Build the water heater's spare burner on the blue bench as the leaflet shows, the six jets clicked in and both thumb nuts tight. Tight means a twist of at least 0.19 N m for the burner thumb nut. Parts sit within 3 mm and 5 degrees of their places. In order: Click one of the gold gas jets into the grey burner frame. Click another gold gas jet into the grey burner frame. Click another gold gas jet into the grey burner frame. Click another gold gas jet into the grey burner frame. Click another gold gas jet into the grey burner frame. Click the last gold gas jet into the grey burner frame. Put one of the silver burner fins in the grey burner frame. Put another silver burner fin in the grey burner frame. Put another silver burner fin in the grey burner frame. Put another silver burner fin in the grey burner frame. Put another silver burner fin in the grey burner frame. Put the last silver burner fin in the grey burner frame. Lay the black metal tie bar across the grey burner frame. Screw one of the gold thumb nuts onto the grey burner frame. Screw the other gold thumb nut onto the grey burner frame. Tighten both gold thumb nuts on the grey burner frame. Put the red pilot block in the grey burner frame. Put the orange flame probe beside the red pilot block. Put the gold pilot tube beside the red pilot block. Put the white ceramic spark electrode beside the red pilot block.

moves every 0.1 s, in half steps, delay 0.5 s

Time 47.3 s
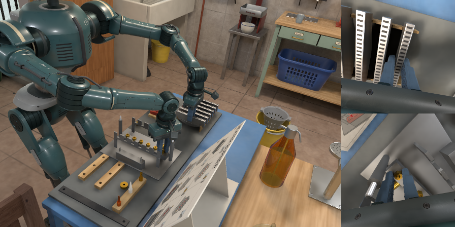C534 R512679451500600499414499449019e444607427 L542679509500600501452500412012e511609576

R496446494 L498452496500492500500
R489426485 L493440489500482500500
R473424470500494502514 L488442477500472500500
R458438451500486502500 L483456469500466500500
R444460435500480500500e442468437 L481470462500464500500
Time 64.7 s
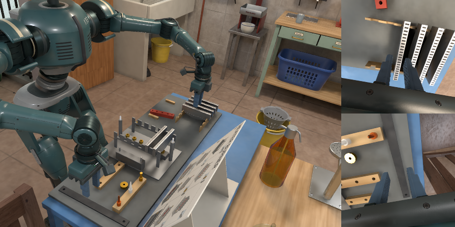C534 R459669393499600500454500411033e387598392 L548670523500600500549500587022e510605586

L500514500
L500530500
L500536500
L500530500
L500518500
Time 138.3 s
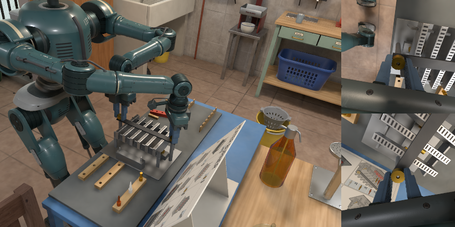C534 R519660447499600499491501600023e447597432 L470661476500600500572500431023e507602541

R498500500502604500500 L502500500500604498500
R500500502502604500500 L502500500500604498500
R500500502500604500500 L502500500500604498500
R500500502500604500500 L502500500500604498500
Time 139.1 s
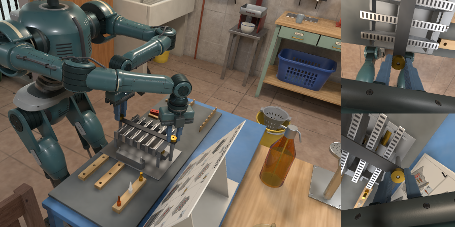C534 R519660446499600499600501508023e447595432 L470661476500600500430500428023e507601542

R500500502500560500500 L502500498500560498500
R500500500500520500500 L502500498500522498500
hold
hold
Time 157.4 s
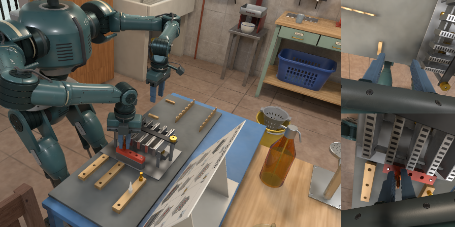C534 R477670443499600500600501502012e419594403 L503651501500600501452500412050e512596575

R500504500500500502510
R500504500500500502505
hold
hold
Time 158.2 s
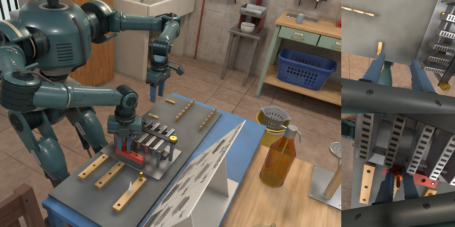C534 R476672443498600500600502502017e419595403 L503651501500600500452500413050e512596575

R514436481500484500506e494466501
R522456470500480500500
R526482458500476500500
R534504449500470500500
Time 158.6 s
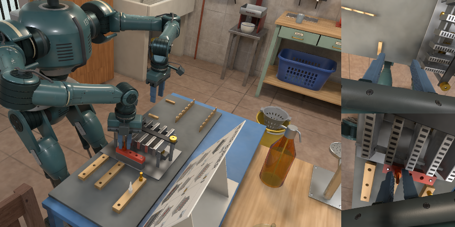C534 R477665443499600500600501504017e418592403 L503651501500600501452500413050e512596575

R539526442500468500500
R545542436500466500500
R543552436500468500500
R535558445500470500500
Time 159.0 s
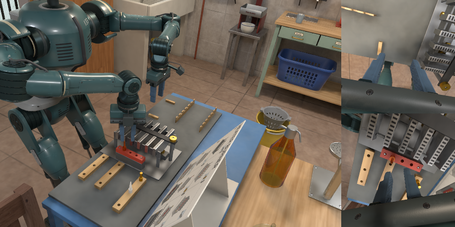C534 R481657436499600500598501518023e417588402 L503651501500600500452500413050e512596575

R525558462500476498500
R514550479498486498500
R505534492
R502516500
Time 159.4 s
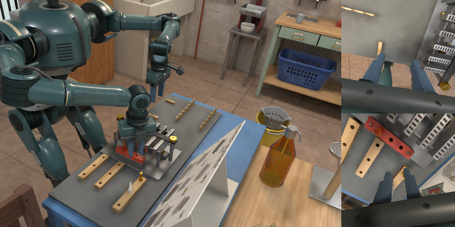C534 R490665423498600501591501541023e421594404 L503651501500600501452500413050e512596575

R500504500
hold
hold
R500512500
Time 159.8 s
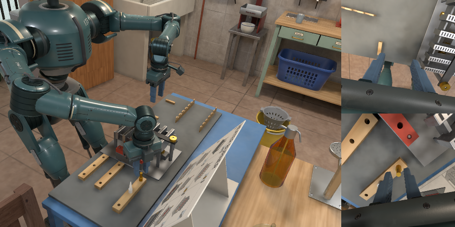C534 R494675417498600500586501552023e424600406 L503651501500600501452500413050e512596575

R500524500
R500530500
R500526500
R500516502
hold
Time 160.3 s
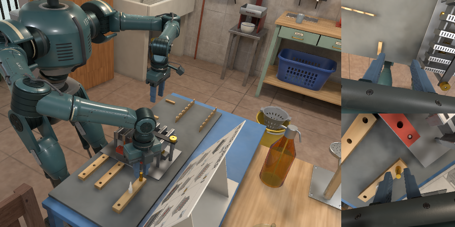C534 R494676417499600500586501551023e424600406 L503651501500600500452500413050e512596575

hold
R500500500500500500477
hold
hold
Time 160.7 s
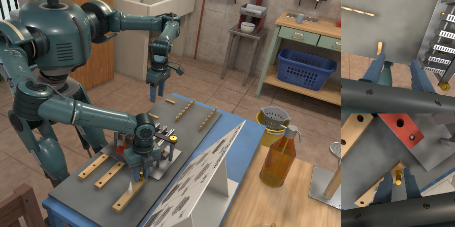C534 R494681417499600500586501551023e425603407 L503651501500600501452500413050e512596575

hold
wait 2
R500496500
R500480500
R498462502
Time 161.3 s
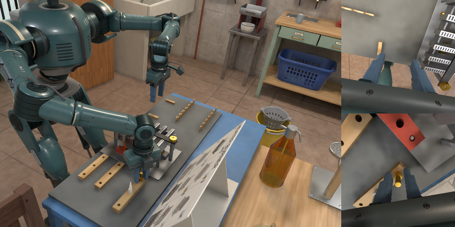C534 R494682417499600500586501551015e425603407 L503651501500600500452500413050e512596575

R491444515
R483436532
R473442555e485460491
R462456574
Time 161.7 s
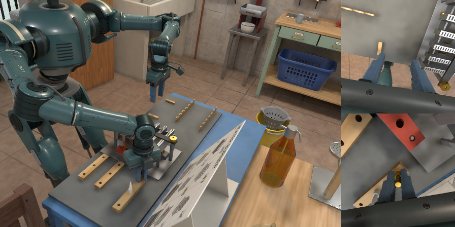C534 R494681417499600500586501551012e424602406 L503651501500600501452500413050e512596575

R459470580
R462484575
R474508550
R488526523
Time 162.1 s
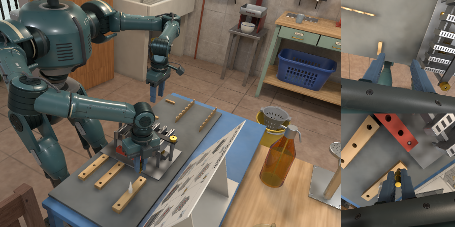C534 R491669422499600500586501551012e421595404 L503651501500600501452500413050e512596575

R497524506
R500510502
hold
hold
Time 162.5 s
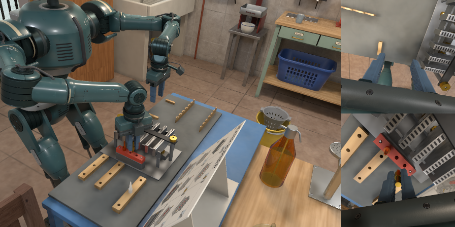C534 R483663439499600499586501551012e421592404 L503651501500600500452500413050e512596575

R500502500
R502506498
R502510498
R500512500
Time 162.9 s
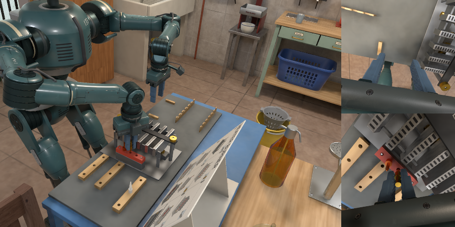C534 R482667440499600500586501551012e421593404 L503651501500600500452500413050e512596575

R500514500
R500516500
R500514500
R500512500
hold
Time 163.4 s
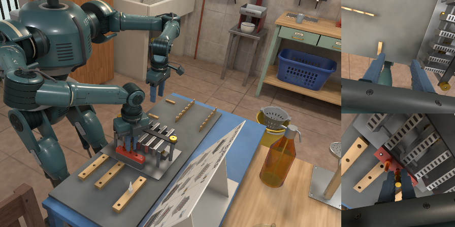C534 R482669440499600500586501551012e421594404 L503651501500600500452500413050e512596575

hold
hold
R500502500500500500510
R500502500500500500505
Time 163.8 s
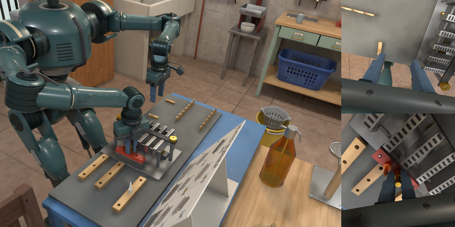C534 R482672440499600500586501551012e422596404 L503651501500600500452500413050e512596575

hold
hold
R500488500
R500468500
R501444490500500500506
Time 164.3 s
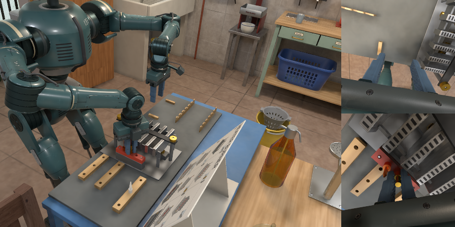C534 R482672440499600500586501551017e422596404 L503651501500600500452500413050e512596575

R504426472
R507440445
R511476419e477488488
R512512405
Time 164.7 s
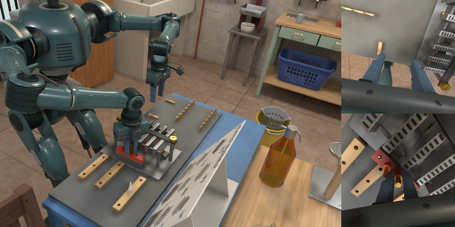C534 R482671440499600500586501551017e421595404 L503651501500600501452500413050e512596575

R512534401
R510550409
R509556417
R507556439
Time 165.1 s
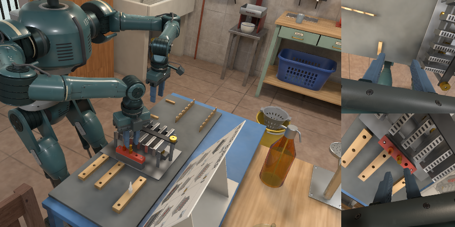C534 R484658432499600500586501551023e417590402 L503651501500600500452500413050e512596575

R503552468
R503538488
hold
hold
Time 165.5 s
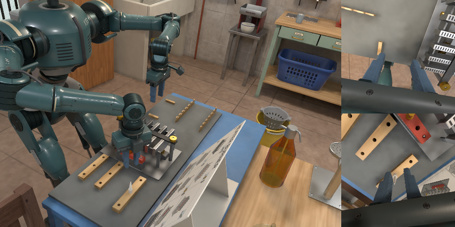C534 R486666411498600500586501551023e415596400 L503651501500600500452500413050e512596575

hold
hold
R498512500
R498524502
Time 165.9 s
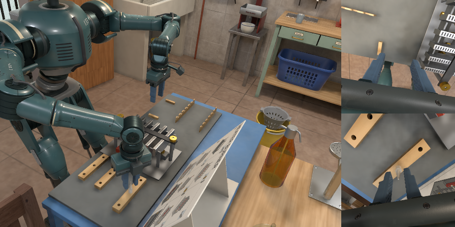C534 R486675404498600500586501551023e416600401 L503651501500600500452500413050e512596575

R498530502
R500524500
R500514500
hold
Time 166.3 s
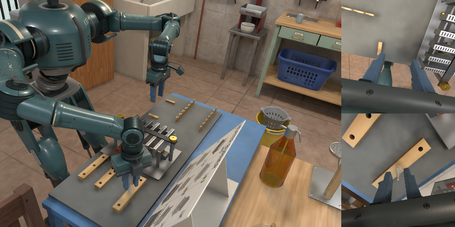C534 R486676404499600500586501551023e416600401 L503651501500600500452500413050e512596575

hold
R500500500500498500477
hold
hold
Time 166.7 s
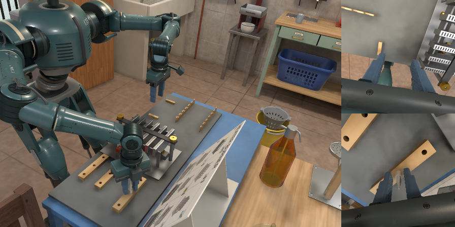C534 R486681404499600500586501551023e416603401 L503651501500600501452500413050e512596575

hold
R500498500
R500484500
R500466502
R501448514
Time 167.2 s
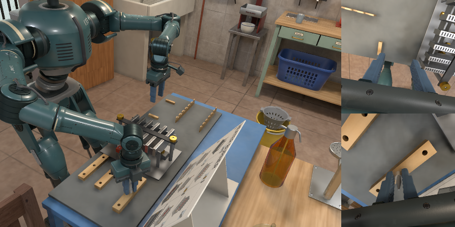C534 R486681404499600500585501552012e416603401 L503651501500600500452500413050e512596575

R501442530
R503448554
R505460576e515474509
R504470588e523474514
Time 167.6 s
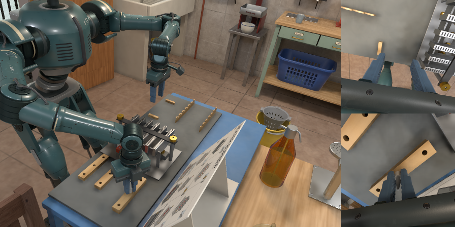C534 R486679405499600500585501552012e416601401 L503651501500600501452500413050e512596575

R504474590
R503484586
R503496578
R502514550
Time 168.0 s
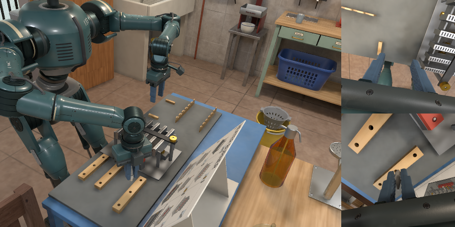C534 R487668413499600500585501552012e417595401 L503651501500600501452500413050e512596575

R502528522
R501522506
hold
hold
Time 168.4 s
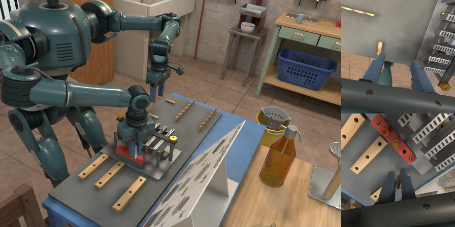C534 R488663432499600499585501552012e422592405 L503651501500600501452500413050e512596575

R500504498
R500508498
R500512500
R500512500
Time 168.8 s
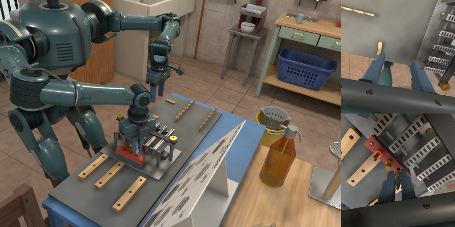C534 R488667437499600500585501552012e424594406 L503651501500600501452500413050e512596575

R500514500
R500516500
R500516500
R500512500
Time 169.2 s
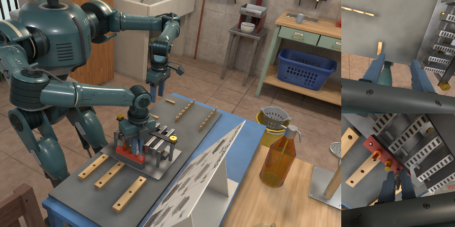C534 R488669437499600500585501552012e424595406 L503651501500600500452500413050e512596575

hold
hold
hold
R500506500500500500510
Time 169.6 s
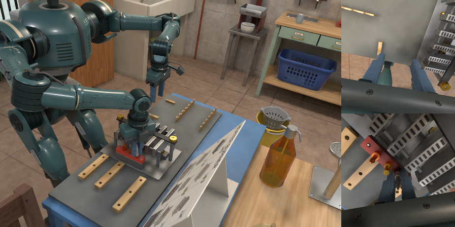C534 R488672437499600500585501552012e424596406 L503651501500600500452500413050e512596575

R500506500500500500505
hold
hold
R500490500
R500470500
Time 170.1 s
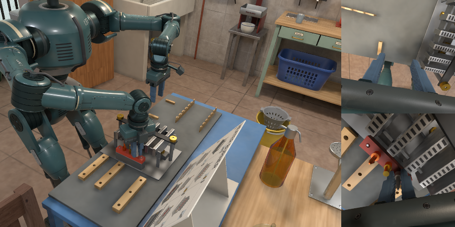C534 R488672437499600499585501552013e424596406 L503651501500600500452500413050e512596575

R495444492500500500533
R486422481
R473418466
R460424449
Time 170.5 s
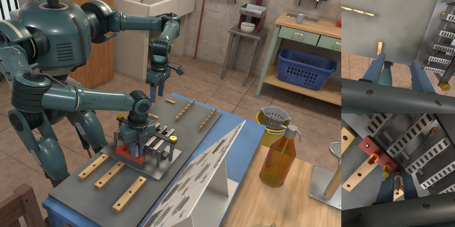C534 R488672437499600499585502552017e424596406 L503651501500600501452500413050e512596575

R449440438
R446452434e427480470
R455478446e442488479
R473514468
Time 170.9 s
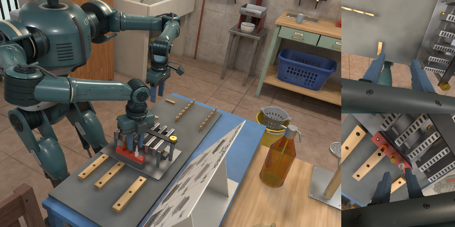C534 R485657433499600499585501552036e419589403 L503651501500600500452500413050e512596575

R489526487 L500500500
R498516496
hold
hold
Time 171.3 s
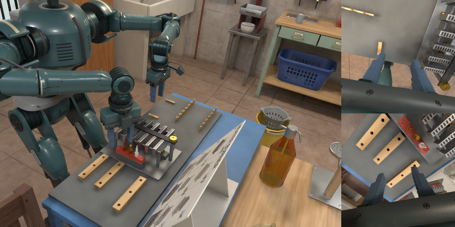C534 R474647420499600500585501552050e404585397 L503651501500600500452500413050e512596575

hold
hold
hold
hold
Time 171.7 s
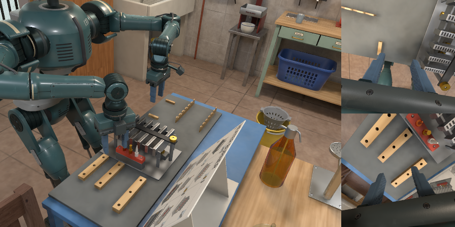C534 R473650419499600500585501552050e403587396 L503651501500600500452500412050e512596575

hold
hold
hold
hold
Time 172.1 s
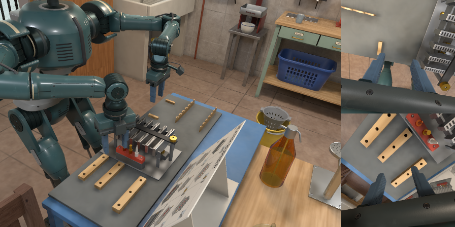C534 R473650419499600500585501552050e403587396 L503651501500600500452500413050e512596575

hold
hold
hold
hold
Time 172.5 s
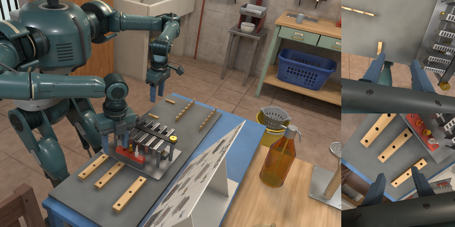C534 R473650419499600500585501552050e403587396 L503651501500600500452500413050e512596575

done
